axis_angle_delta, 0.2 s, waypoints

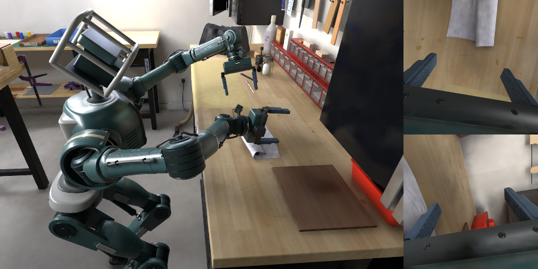R 642 -64 80, 98 15 -15, 15 0 99, 109. L 548 174 116, 16 -42 -89, -98 1 -18, 110. Base. Camera 318 -839 564, 5 84 -55, 100 -7 0

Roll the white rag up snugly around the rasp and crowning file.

right position: 2.8 0.0 -0.4; rotation: 0.15 -0.91 0.39 0.2; gripper: 11.0
left position: 0.0 0.0 0.0
base: 0.0 0.0 0.0
